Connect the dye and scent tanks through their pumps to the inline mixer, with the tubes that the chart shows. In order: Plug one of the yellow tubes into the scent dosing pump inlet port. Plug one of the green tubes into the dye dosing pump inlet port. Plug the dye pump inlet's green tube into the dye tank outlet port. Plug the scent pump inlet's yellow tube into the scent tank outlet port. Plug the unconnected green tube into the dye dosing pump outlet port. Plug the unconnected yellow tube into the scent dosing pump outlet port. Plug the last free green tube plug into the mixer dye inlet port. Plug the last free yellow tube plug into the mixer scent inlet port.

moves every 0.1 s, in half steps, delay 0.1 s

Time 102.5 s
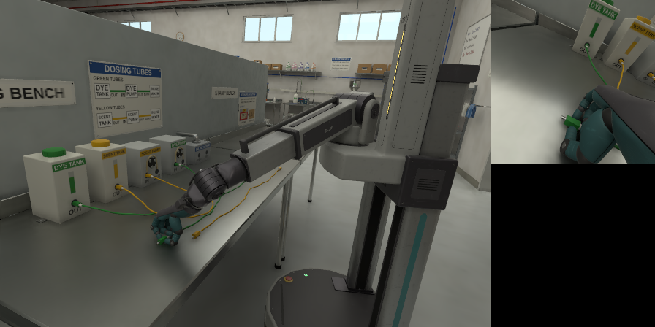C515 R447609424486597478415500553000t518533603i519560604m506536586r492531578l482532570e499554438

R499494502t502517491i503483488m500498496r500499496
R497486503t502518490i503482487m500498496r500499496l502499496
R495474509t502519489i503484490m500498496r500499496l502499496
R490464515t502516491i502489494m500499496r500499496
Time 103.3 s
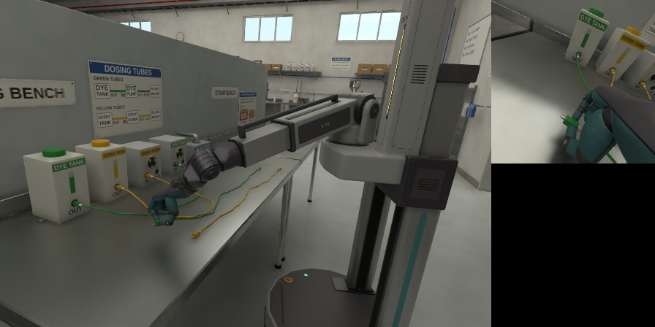C515 R441596435486597478416500554000t518535605i519558604m506532576r492529569l484530560e494542447

R447462587498518499500m501499496r500499496l500501499
R449470591498526499500t500509493i501492496l500501499
R455474596498530499500m500500497r499500497l500501499
R464478601497532497500t500511492i502490495
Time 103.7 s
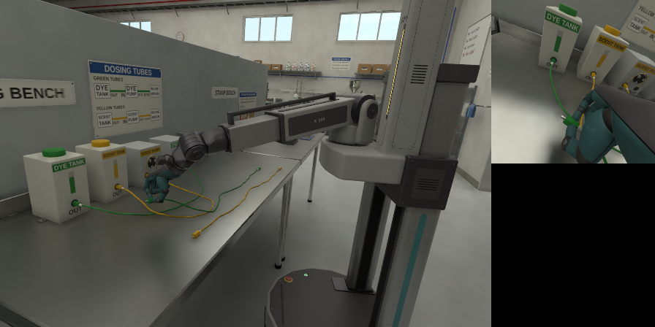C515 R430588455484596479427503568000t518535605i519558604m507531572r492528566l483531558e484536460

R477482604497534497500t501513490i503488493
R486486606498532496500t501515489i503487492m500501498r500501498
R496488607498532496500t501517487i503485490
R502490606498532499500t502519486i504484489l501500500
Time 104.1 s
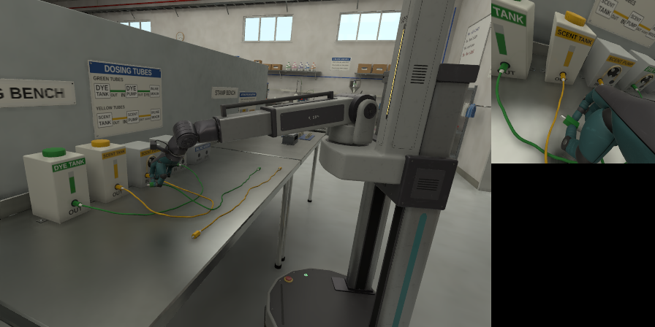C515 R427585478481596480446507584000t518536605i519558604m507532570r492528565l483531557e478532474

R509492607498532499500
R513494608498532496500
R517496606498532496500
R521498605498532496500
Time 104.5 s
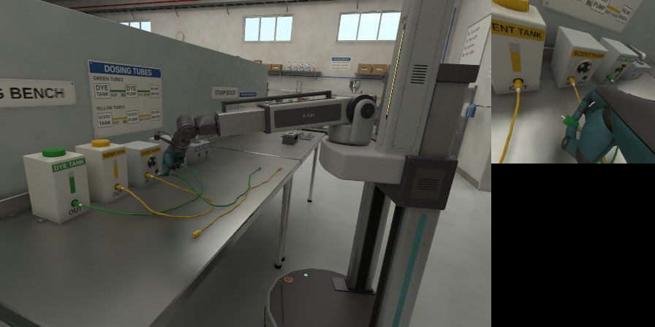C515 R430583502479596483468509594000t519536605i519558604m507532569r492529564l483531557e478530490

R526500606498532496500
R527500604497532497500
R527502604497532497500
R527504604498532496500
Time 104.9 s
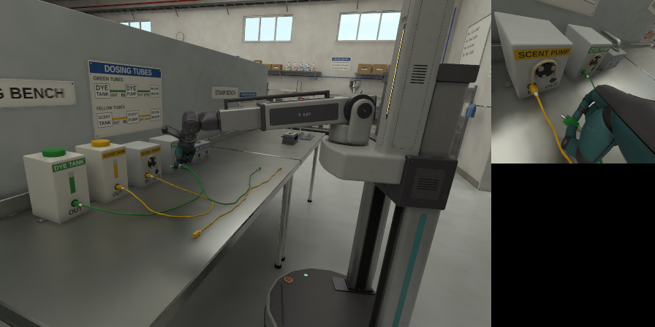C515 R436583525477596486492513599000t519536605i519558604m507532569r492529564l483531557e479529507

R527506604498532496500
R527508604498532496500t501519485i503484490
R524510604498532496500
R524512604498532496500
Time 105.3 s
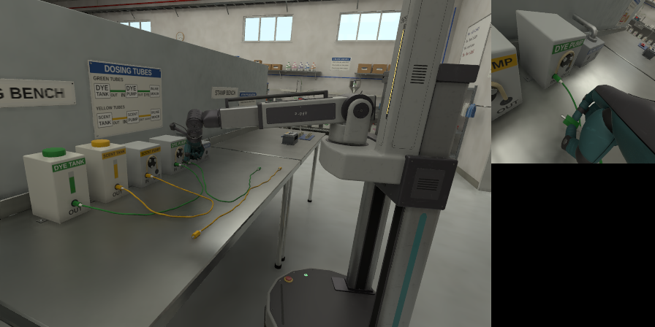C515 R443585548476597489517515597000t519536605i519558604m507532569r492529564l483531557e478529524

R521518605500530497500
R520524601500526497500
R513526587500520497500
R507526569500512497500
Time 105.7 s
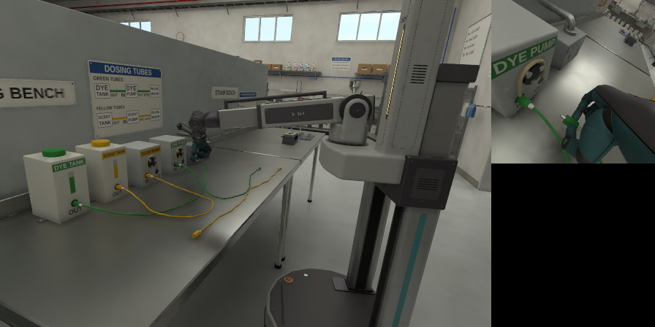C515 R447590570476597492536516592000t519536605i520558604m507532569r492529564l483531557e477533542

R504522548501506498500
R503518531
R500510516t501517485i502486491r500500498
Rt500513489i501490495l500500499
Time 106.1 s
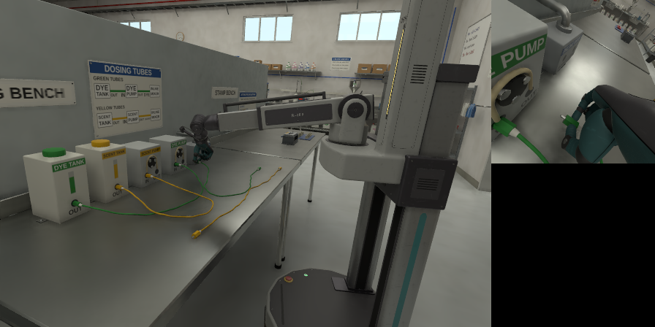C515 R448593578477597493539516591000t519536605i520558604m507532569r492529564l483531557e476536548

Rt500509491i500494497
hold
Rl501500501
hold
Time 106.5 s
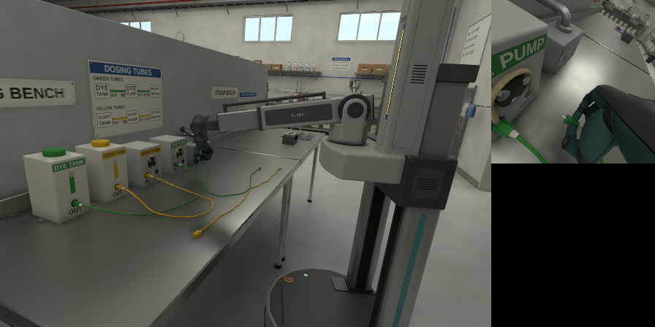C515 R448593578477597494539515591000t518536604i519560605m507532569r492528563l483531556e476537548

hold
R500500500
hold
hold
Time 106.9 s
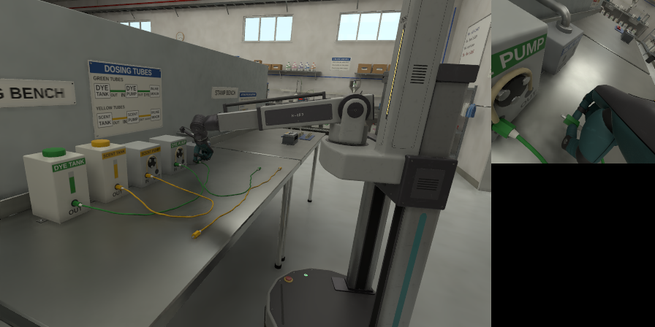C515 R448593578477597494539515591000t518536604i519560605m507532569r493528563l483531556e476536548

R491506511500498500500
R480512520
R471516528500496500500
R464518533500494500500
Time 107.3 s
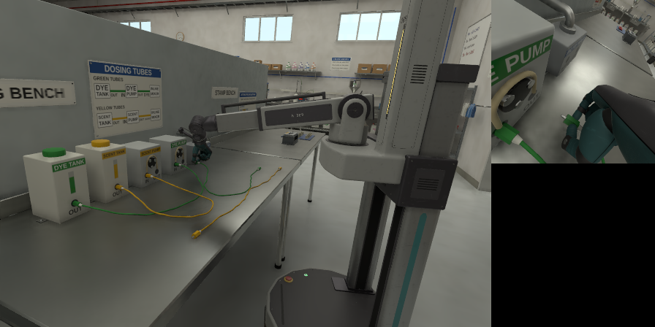C515 R444596581477597493537515592000t518536604i519560605m507532569r493528563l483531556e473538551

R457514532500494500500i502491496
R454508526500494500500t500511491i502489494
R463504519t500510492i502490495
R475500511t500508493i501492496
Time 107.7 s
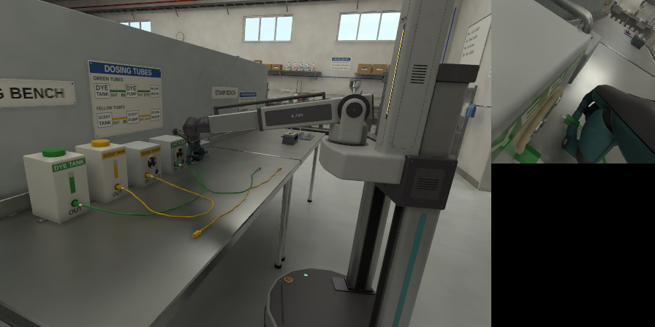C515 R435598587477597492533515593000t518536604i519560604m507532569r493528563l483531556e464541556

R484498507
R488500505
R490500505
R490500505
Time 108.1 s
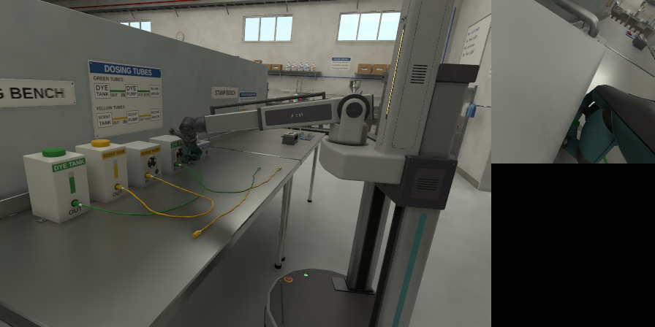C515 R432598588477597492533515593000t518536604i519560605m507532569r493528563l483531556e461541558

hold
R496500502t501509493i502491496
Rt501511491i502489494
Rt502513490i503487493
R496502502t502515488i503484491
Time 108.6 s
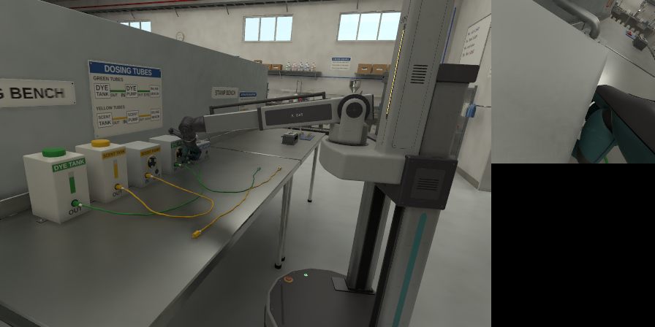C515 R432598589477597492533515593000t517536604i519560604m507532569r493528563l483531556e461541558

R493502502499504502500t503517487i504483490
R492500504499508502500t503518486i504483489
R488500505500510500500
R486502507501510498500t503518485
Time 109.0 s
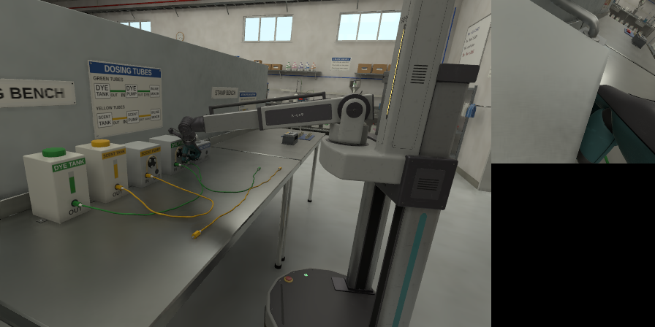C515 R431598589476597493537516592000t517536604i519559604m507532569r493528563l483531556e459541558

R486502507500508500500
R484502507500508500500
R482502509500508500500
R484500507500506500500
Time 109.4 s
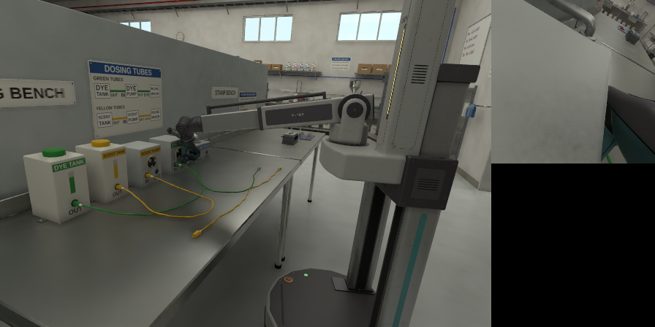C515 R430598589476597495543515589000t515537604i519559604m507532569r493528563l483531556e456541558

R484502507t505517488i504482487
R482504509
R497502503
R499502502
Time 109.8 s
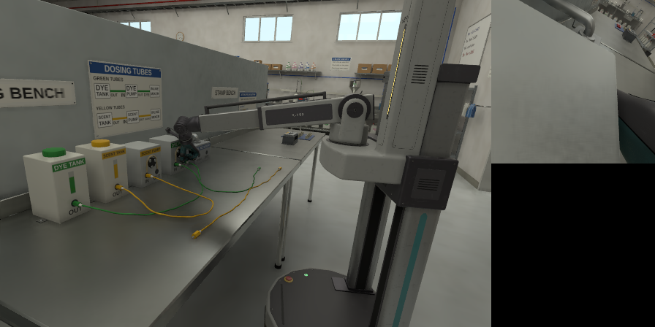C515 R429597590475597496545515588000t513537604i519559604m507532569r493528563l483531556e456541558

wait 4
R496502502
R497502500
R499502502
R500502500
